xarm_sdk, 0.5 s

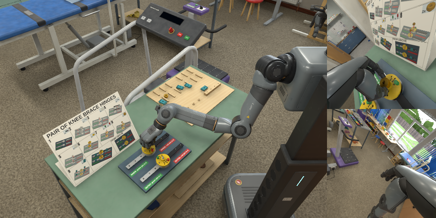R 471 -155 475, 0 -1 -100, 94 -34 0, 96, tips 17 -13 122, 29 106 123, 6 107 125, -18 107 121. L -1 746 87, -1 -1 -100, 52 -86 0, 11, tips 15 -27 123, 25 -64 125, 6 -44 70, -13 -40 62. Base. Camera -823 680 1142, 72 -1 -70, -1 -100 0
right.set_servo_cartesian([471.3, -155.3, 475.4, -179.9, 0.5, 69.9])
right.set_gripper_position(850)
right.move_thumb(16.8, -12.7, 121.9)
right.move_index(29.1, 106.0, 123.5)
right.move_middle(5.6, 107.0, 124.6)
right.move_ring(-18.0, 106.8, 121.1)
left.set_servo_cartesian([-0.8, 745.9, 86.9, 179.8, 0.7, 31.0])
left.set_gripper_position(97)
left.move_thumb(14.8, -26.6, 123.1)
left.move_index(25.1, -64.1, 124.6)
left.move_middle(5.6, -44.1, 70.3)
left.move_ring(-13.2, -40.5, 62.2)
base.move(0.0, 0.0, 0.0)

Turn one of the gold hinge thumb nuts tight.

right.set_servo_cartesian([471.8, -154.0, 475.3, -179.9, 0.5, 69.9])
left.set_servo_cartesian([1.5, 749.2, 83.3, 179.3, 0.2, -32.4])
left.set_gripper_position(0)
left.move_thumb(18.6, -44.5, 118.3)
left.move_index(24.1, -47.2, 118.8)
left.move_middle(5.6, -44.1, 65.4)
left.move_ring(-13.3, -41.5, 57.3)
